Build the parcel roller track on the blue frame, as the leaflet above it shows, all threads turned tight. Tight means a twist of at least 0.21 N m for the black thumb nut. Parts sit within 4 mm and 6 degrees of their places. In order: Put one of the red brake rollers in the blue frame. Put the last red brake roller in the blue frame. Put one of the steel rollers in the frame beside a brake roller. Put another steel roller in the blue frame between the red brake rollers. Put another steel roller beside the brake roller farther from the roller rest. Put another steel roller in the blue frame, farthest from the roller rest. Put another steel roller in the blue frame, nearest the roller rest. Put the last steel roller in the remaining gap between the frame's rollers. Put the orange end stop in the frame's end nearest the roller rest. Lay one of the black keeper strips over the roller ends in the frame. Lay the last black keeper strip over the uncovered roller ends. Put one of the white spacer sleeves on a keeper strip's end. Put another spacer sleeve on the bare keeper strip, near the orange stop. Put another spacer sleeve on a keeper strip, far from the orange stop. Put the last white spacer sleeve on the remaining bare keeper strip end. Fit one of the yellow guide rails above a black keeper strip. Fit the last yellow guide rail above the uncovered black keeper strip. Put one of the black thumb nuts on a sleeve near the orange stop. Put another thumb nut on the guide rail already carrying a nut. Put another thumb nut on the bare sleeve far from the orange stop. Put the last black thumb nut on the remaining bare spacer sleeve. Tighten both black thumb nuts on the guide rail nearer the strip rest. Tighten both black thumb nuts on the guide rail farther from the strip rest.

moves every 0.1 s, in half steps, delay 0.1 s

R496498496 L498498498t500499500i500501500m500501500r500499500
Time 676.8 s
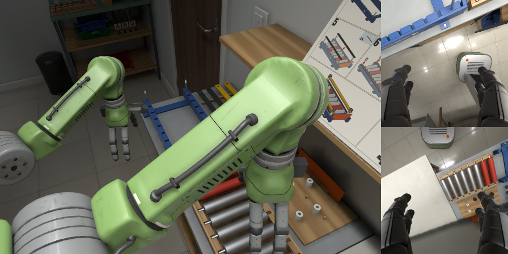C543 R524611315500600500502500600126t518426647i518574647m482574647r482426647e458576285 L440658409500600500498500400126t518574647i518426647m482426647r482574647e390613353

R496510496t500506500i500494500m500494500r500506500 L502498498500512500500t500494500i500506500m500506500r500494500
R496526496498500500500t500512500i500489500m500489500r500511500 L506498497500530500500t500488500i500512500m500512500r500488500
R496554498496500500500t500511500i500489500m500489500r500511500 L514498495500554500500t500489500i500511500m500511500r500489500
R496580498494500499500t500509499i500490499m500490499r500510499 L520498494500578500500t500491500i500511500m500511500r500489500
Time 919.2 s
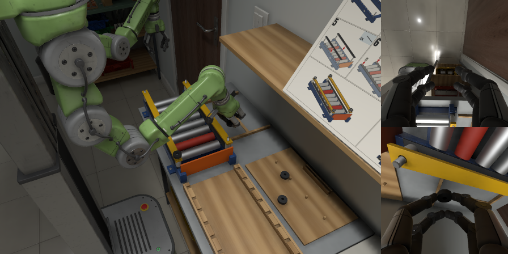C543 R529671450534588533430500571022t518481646i518520646m482507641r482494641e449642386 L453662570500600500593500538040t518528646i518472647m482472647r482527647e419625506

R426482571502476500500
R424484567502476500500
R420486564502478500500
R415488560502478502500
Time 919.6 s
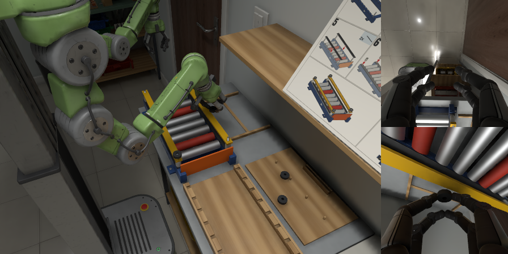C543 R512667466528588538419501558022t518481646i518520646m482507641r482494641e447641389 L453662570500600500593500538040t518528646i518472647m482472647r482527647e419625506

R413490556502478502500
R411490555502478500500
R408490551500480500500
R404490547500480502500
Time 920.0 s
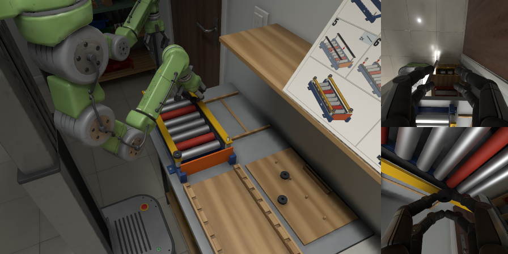C543 R493665479522588542410501544022t518481646i518520646m482507641r482494641e444641391 L453662570500600500593500538040t518528646i518472647m482472647r482527647e419625506

R402490545502480502500
R402488543502480500500
R401488541500480500500
R403488539500480502500
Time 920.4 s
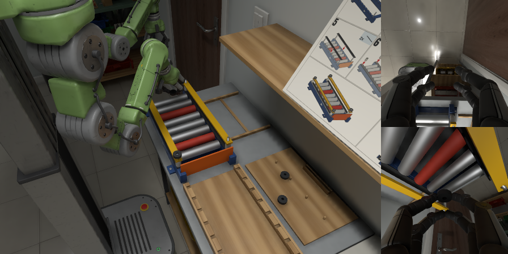C543 R471663489516588545405501531022t518481646i518520646m482507641r482494641e441640394 L453662570500600500593500538040t518528646i518472647m482472647r482527647e419625506

R401488537500482502500
R403488537500482502500
R421492532500484502500t500510497i500485495m500499500r500501500
R442498523500490502500t500511496i500483494m500497499r500503499
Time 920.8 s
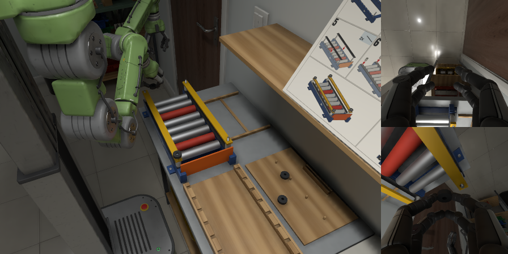C543 R450661498509588546402501518022t518481646i518520646m482507641r482494641e438639400 L453662570500600500593500538040t518528646i518472647m482472647r482527647e419625506

R469504515500494502500t500510497i500485495m500499500r500501500
R491506511t500506498i500491497m500504502r500496502
R501508506t500505498i500493498m500506502r500494502
R502504502r500495502
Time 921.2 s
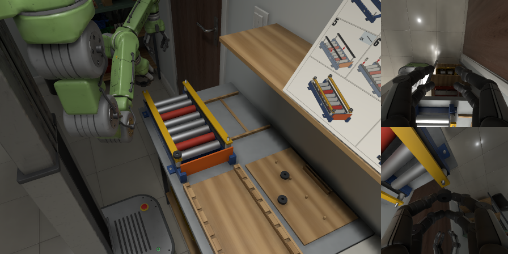C543 R444662502506588546401500514023t518481646i518520646m482509643r482492643e437638403 L453662570500600500593500538040t518528646i518472647m482472647r482527647e419625506

R500500500502500500500
R500500498
hold
hold
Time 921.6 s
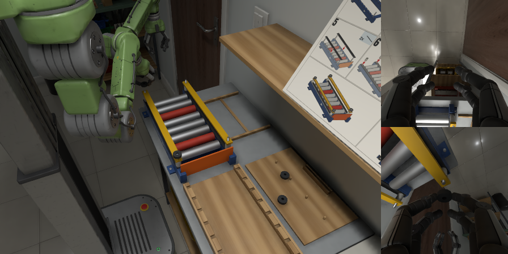C543 R444663503506588547401500514024t518481646i518520646m482513644r482488644e438639402 L453662570500600500593500538040t518528646i518472647m482472647r482527647e419625506

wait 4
R500498496
hold
hold
hold
R499502494
R499506492498500500500
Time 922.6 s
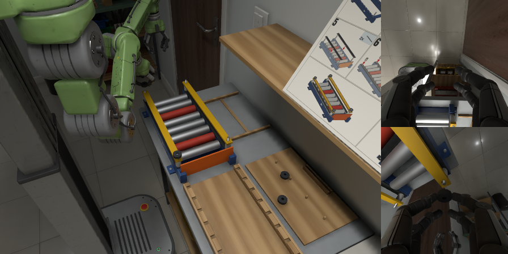C543 R444663502506588547401500514024t518481646i518520646m482513644r482488644e438639402 L453662570500600500593500538040t518528646i518472647m482472647r482527647e419625506

R497510488
R497512486498500500500
R499514488
R499512492
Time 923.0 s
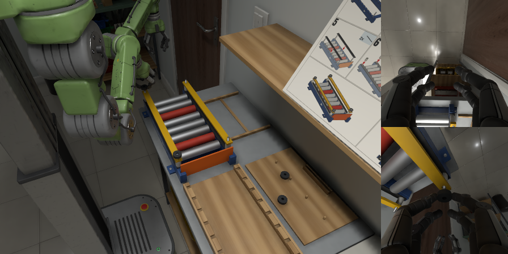C543 R444666500506589545401500514024t518481646i518520646m482513644r482488644e438640400 L453662570500600500593500538040t518528646i518472647m482472647r482527647e419625506

R498510496
R498506498
R500504498
hold
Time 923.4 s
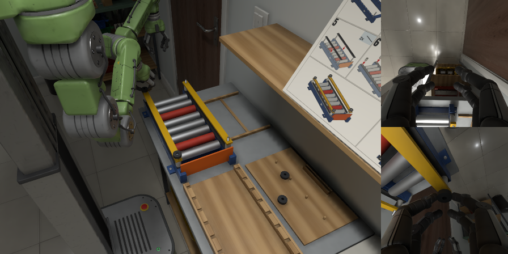C543 R444668500506589546401500514024t518481646i518520646m482513644r482488644e437640399 L453662570500600500593500538040t518528646i518472647m482472647r482527647e419625506

hold
hold
R500500498
R500504498
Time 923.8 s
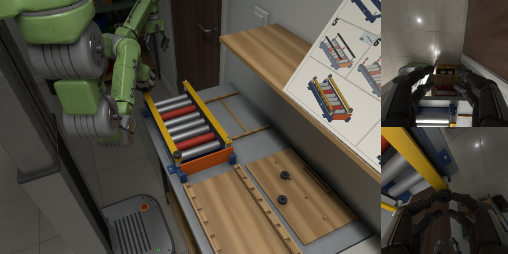C543 R444668500506589546401500514024t518481646i518520646m482513644r482488644e438640399 L453662570500600500593500538040t518528646i518472647m482472647r482527647e419625506

R498506498
R498506496
hold
hold
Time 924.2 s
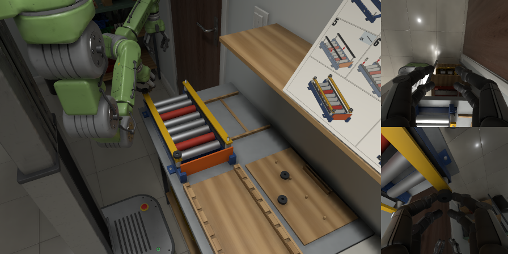C543 R444669500506589546401500514024t518481646i518520646m482513644r482488644e437640399 L453662570500600500593500538040t518528646i518472647m482472647r482527647e419625506

R500500498
Rt500505499i500492497
Rt500503499i500494498
Rt500501500i500498500
Rt500499500i500501500
R500498496t500499500i500501500m500502500r500498500
Rt500498500i500502500m500503500r500497500
Rt500497500i500502500m500503500r500497500
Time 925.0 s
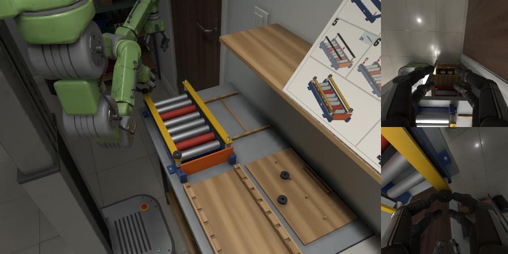C543 R444669500506589545401500514028t518479646i518523646m482514644r482487644e438640399 L453662570500600500593500538040t518528646i518472647m482472647r482527647e419625506

R498498498t500494500i500505500m500508501r500492501
Ri500505500m500510502r500489502
Rt500496500i500503500m500509502r500489502
Rm500506501
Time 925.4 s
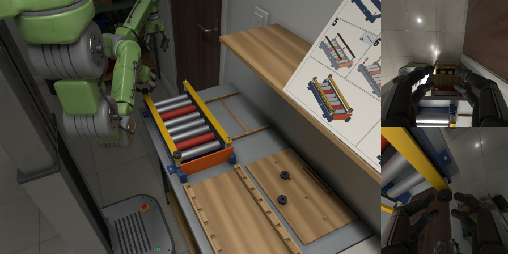C543 R444669500506589545401500514038t518473646i518527647m482524646r482477646e437640399 L453662570500600500593500538040t518528646i518472647m482472647r482527647e419625506

R500496498m500504501r500496501
R500486496
R501476494
R511474485498500500500i500501500r500499500
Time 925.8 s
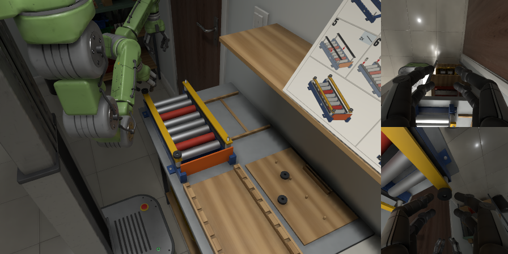C543 R444666500506589546401500514039t518472646i518527647m482527646r482473647e438640399 L453662570500600500593500538040t518528646i518472647m482472647r482527647e419625506

R524478474496502500500
R546486452492502501500
R564492432490502503500
R573498421490502503500
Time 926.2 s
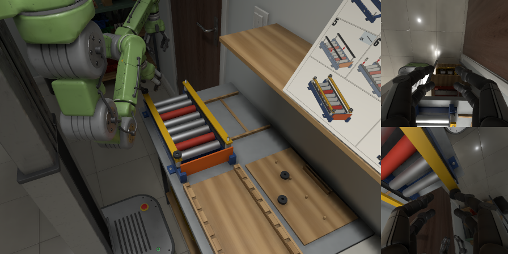C543 R454663490505591541401499515040t518472646i518528647m482527647r482472647e440640395 L453662570500600500593500538040t518528646i518472647m482472647r482527647e419625506

R575498419490502503500
R573498421488502503500
R573498421488502503500
R575500423488502501500
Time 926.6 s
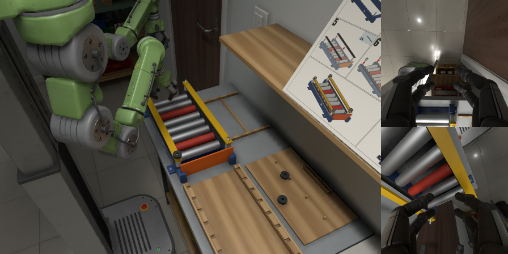C543 R470663473503594534401497516040t518472646i518528647m482527647r482472647e441639388 L453662570500600500593500538040t518528646i518472647m482472647r482527647e419625506

R575500423488504501500
R575500421490504501500
R575502419490502501500
R575502421490502501500
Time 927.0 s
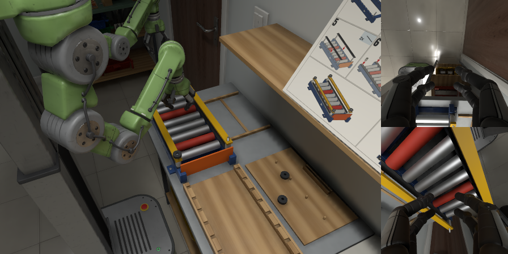C543 R487663456502596528402497518040t518472646i518528647m482527647r482472647e443638384 L453662570500600500593500538040t518528646i518472647m482472647r482527647e419625506

R575504421490502501500
R575504421490502501500
R575506419490502501500
R575508419492504501500
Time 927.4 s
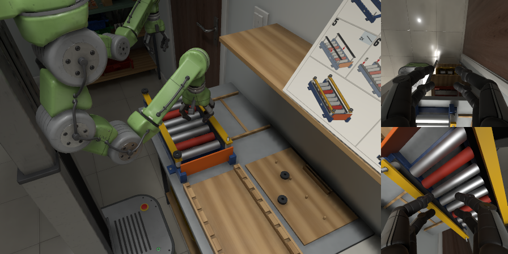C543 R503664439501598522402496520040t518472646i518528647m482527647r482472647e446635384 L453662570500600500593500538040t518528646i518472647m482472647r482527647e419625506

R573510419494504501500
R573512419494502499500
R573516417496502498500
R570520415498504498500
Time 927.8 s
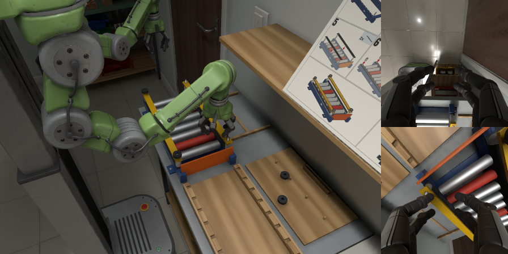C543 R519667421501598519402496522040t518472646i518528647m482527647r482472647e452633383 L453662570500600500593500538040t518528646i518472647m482472647r482527647e419625506

R569524417498504498500
R571526417498504496500
R573528419500504496500
R573530421500504496500
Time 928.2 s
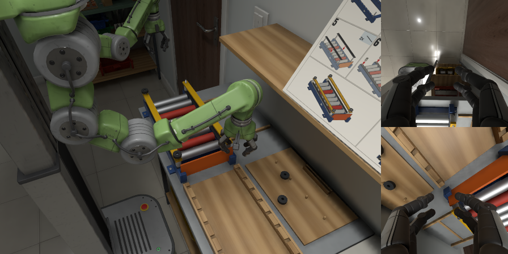C543 R535673404502598519403497525040t518472646i518528647m482527647r482472647e460633381 L453662570500600500593500538040t518528646i518472647m482472647r482527647e419625506

R571532421501504494500
R571532423501506494500
R573534425502506496500e556484479 Le502502500
R575532425502506496500
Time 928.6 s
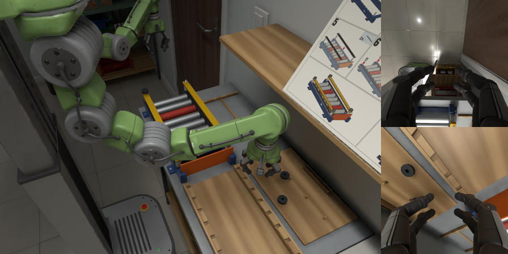C543 R551680388504598520404499528040t518472646i518528647m482527647r482472647e472631376 L453662570500600500593500538040t518528646i518472647m482472647r482527647e419625506

R574530429502504496500
R557524444502504496500
R539516462
R520508480
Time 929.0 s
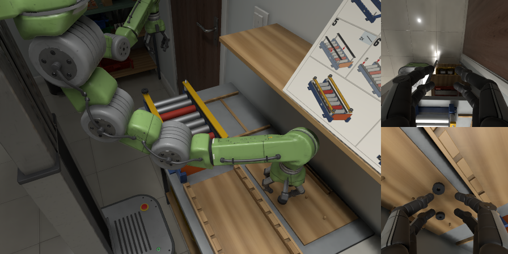C543 R564686375506597522405499530040t518472646i518528647m482527647r482472647e483627371 L453661570500600500593500538040t518528646i518472647m482472647r482527647e419625506

R505502493
hold
hold
hold
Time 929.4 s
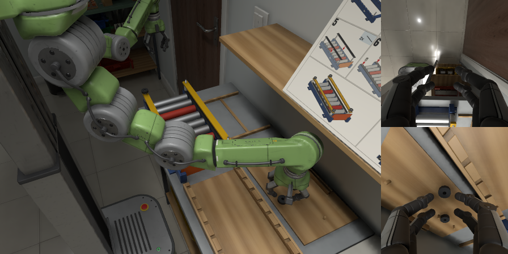C543 R565686375507598521405500530040t518472646i518528647m482527647r482472647e484627371 L453661570500600500593500538040t518528646i518472647m482472647r482527647e419625506

R500498498
R500500498
R498504500
R498508502
R498516504
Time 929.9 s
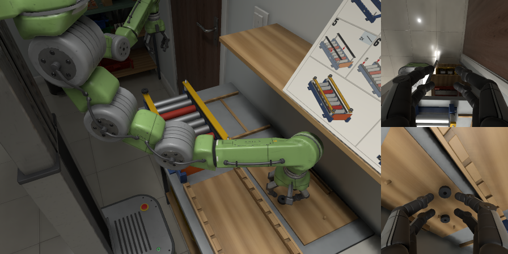C543 R565687375507598521405500530040t518472646i518528647m482527647r482472647e484627371 L453661570500600500593500538040t518528646i518472647m482472647r482527647e419625506

R499524506
R500524504
R500516502500502500500
R500506500
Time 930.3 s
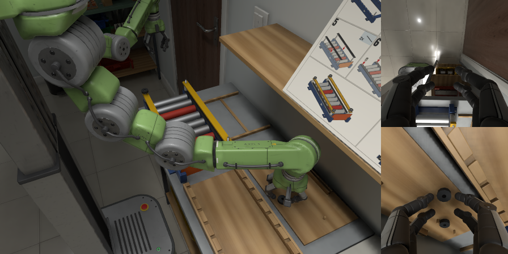C543 R565692376507598521405500531040t518472646i518528647m482527647r482472647e484628371 L453661570500600500593500538040t518528646i518472647m482472647r482527647e419625506

hold
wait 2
R498498500
hold
R496498502
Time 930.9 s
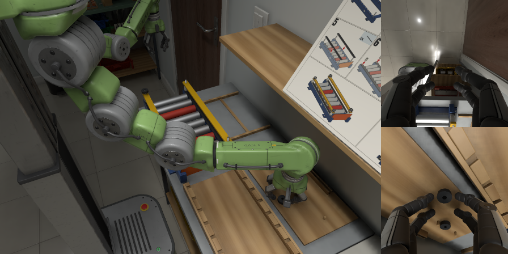C543 R565692376507598521405500531040t518472646i518528647m482527647r482472647e484628371 L453661570500600500593500538040t518528646i518472647m482472647r482527647e419625506

hold
hold
hold
Rt500505500i500495500m500495500r500506500
Rt500511500i500489500m500489500r500511500
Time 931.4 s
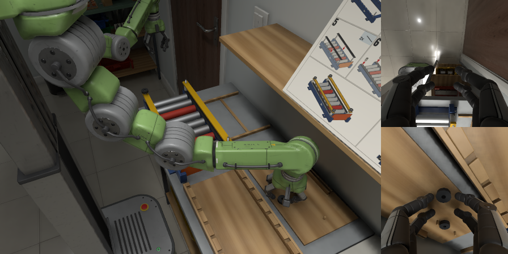C543 R565692376507598521405500531038t518473646i518527647m482527647r482473647e483628372 L453661570500600500593500538040t518528646i518472647m482472647r482527647e419625506

Rt500508500i500491500m500492500r500508500
Rt500504499i500493498m500493498r500507498
Rt500508496i500487495m500488495r500512495
Rt500513495i500480492m500483493r500518493
